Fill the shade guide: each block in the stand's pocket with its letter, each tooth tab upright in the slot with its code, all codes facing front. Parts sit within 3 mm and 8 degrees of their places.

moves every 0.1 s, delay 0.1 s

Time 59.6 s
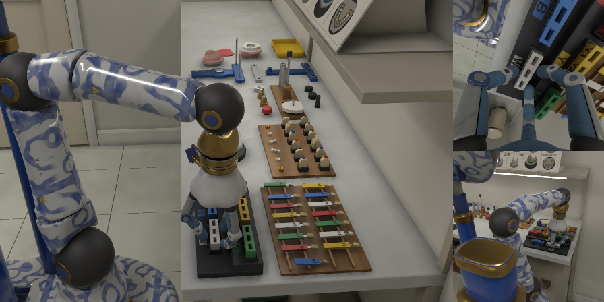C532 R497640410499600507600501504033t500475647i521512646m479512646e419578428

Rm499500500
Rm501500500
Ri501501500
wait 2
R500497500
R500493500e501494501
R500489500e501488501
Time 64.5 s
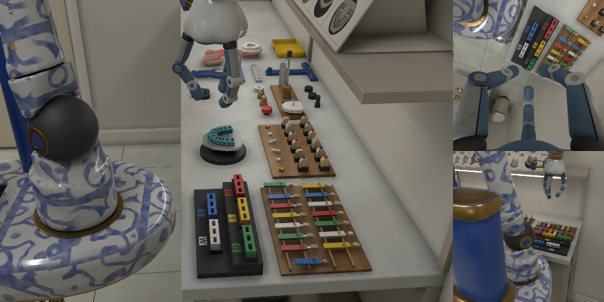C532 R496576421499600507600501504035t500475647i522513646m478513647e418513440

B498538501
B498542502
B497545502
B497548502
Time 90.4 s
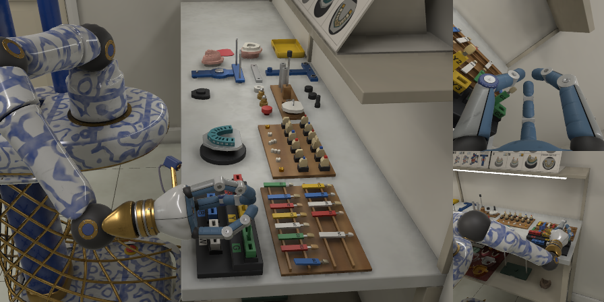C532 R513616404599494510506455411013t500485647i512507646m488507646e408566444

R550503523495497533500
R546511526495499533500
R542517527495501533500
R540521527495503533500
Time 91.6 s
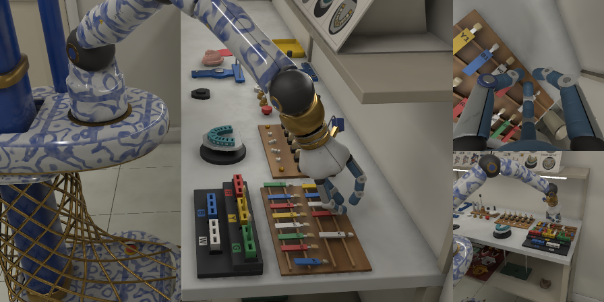C532 R557638431543590500543479412015t500484646i513508646m486507647e475548480

R499501500
hold
R500501500500500501500
R500503500500500502500
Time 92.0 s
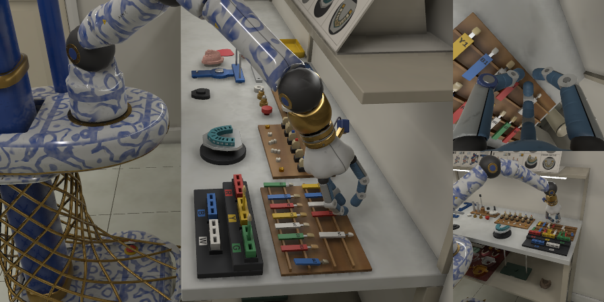C532 R557639431542591499543479412015t500484646i513508646m486507647e476548481

R500506500500500504500
R499507500501500505500
R499506500501501504500
R499507500500500503500
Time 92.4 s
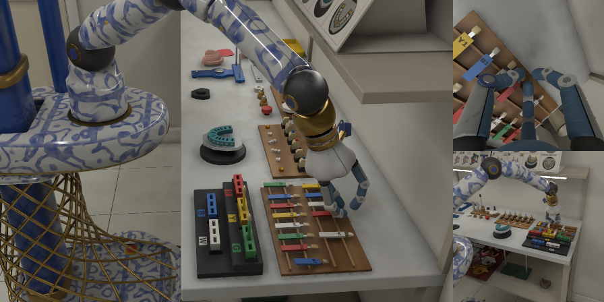C532 R557641431536593500544483412015t500484646i513508646m486507647e478551481

R500507500
R500505500500500500500
R500502500
hold
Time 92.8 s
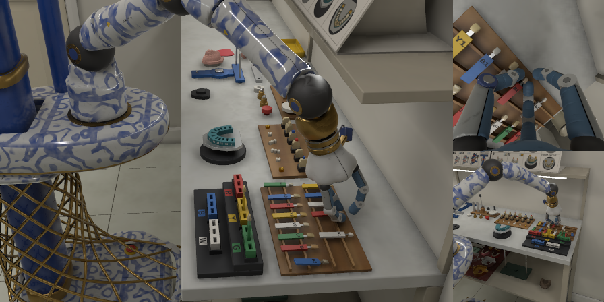C532 R557643431535594500544483412015t500485646i513508646m487508647e479552481

Rt500502500i498499500m502499500
Rt500504500i496498500m504498500
hold
Rt500503501i496497500m503498500
Rt500501499i498498498m502498498
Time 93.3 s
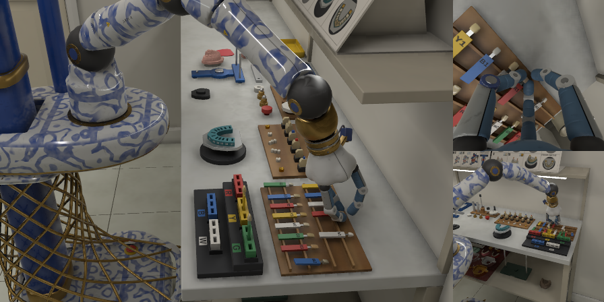C532 R557643431535594500544483412008t500488646i510506646m490507647e479552481

hold
Rt500503499i497498499m504496498
R500500500t500503500i498499500m504497499
R498495500500499499500
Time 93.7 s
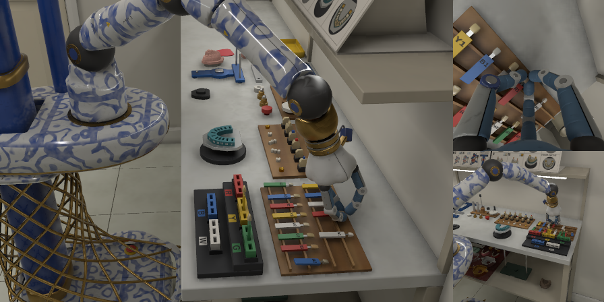C532 R557644431535594500544483412005t500489646i508504645m490506646e479552481

R496490501500498497500
R492487503501496494500m503496498
R488487504502493491500
R485487504503491489500
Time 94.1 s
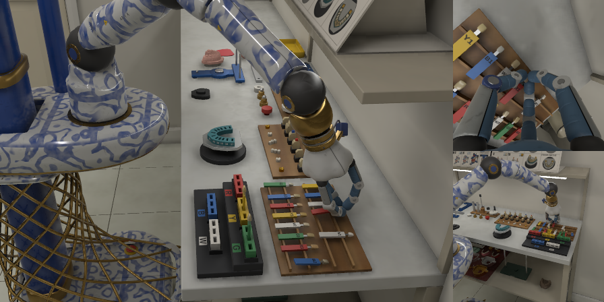C532 R555640432541591502546481414004t500489647i507504645m491507647e473547479

R482486506504490487500
R481485507504490485500
R480485506505490485500
R480485506506490485500
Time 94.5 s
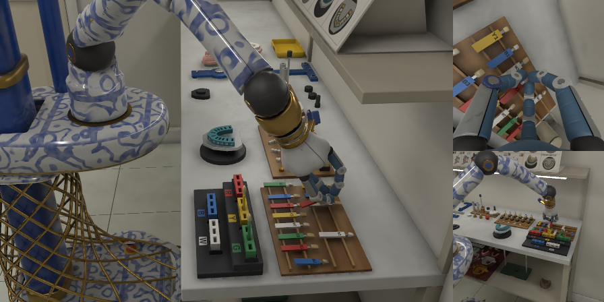C532 R548633435557581512554474420004t500489647i506504645m491507647e457540472

R480486506506491484500
R480486506507492483500
R480487506507493483500
R480488507507494483500
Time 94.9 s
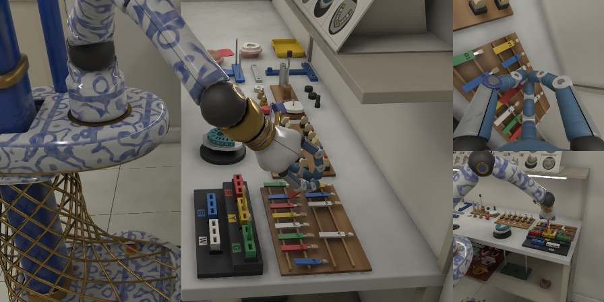C532 R540627438572565526556468424004t500489647i506504645m491507647e442539464

R480488507508495483500
R479489507508497483500
R479491507508498482500
R479492507508500482500m502496498
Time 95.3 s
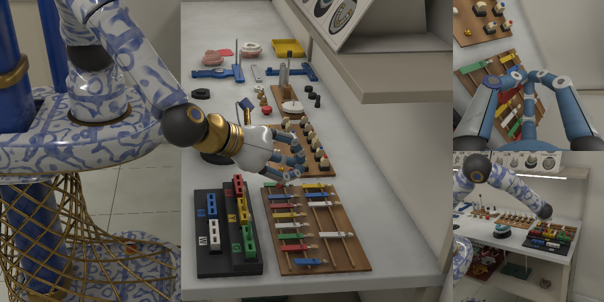C532 R532621442583543535552462423004t500489647i506504645m491507647e429543458

R480493506508501482500
R480495506508503482500
R480497506507504483500
R481498506507505483500
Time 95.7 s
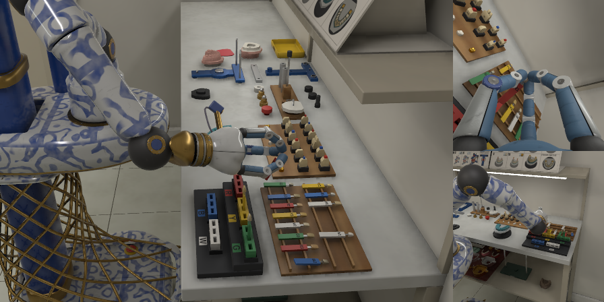C532 R523618444592517535538458418004t500489647i506504645m490506647e416550452

R481499505506506483500
R481501504506507484500
R482502505505508484500
R483503505505509484500
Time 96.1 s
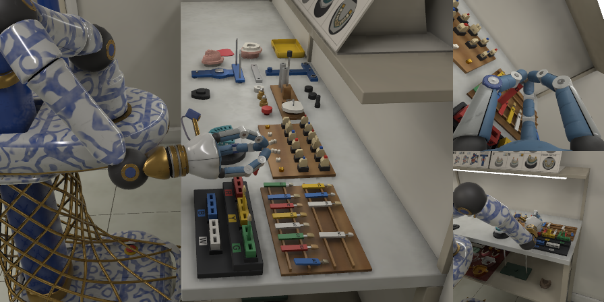C532 R515617446596492526520459411004t500489647i506504645m490506647e404562447

R483503504504510485500
R484503504504509486500
R485504504503509487500
R488504503502507490500e485532497
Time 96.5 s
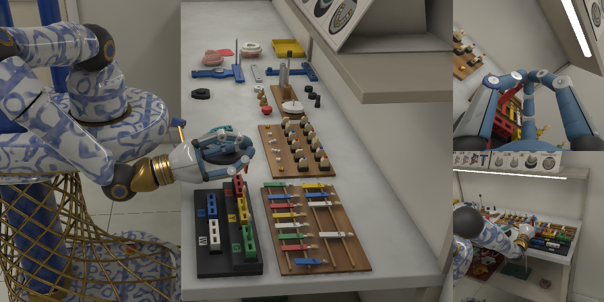C532 R508618447595470511498462408004t500489647i506504645m490506647e395577444

R491502502501505492500
hold
R499501501500501499500
hold
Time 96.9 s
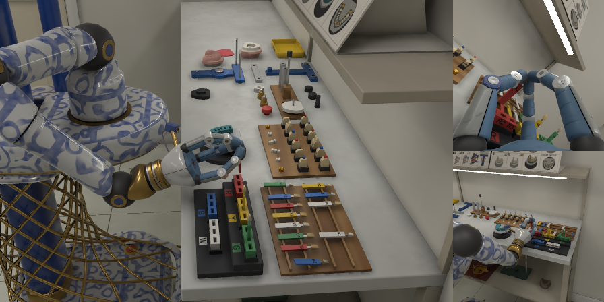C532 R505618448592461504489463408004t500489647i506504645m490506647e392583444

R500500500
R500500500
R499504500
R498507500499500501500
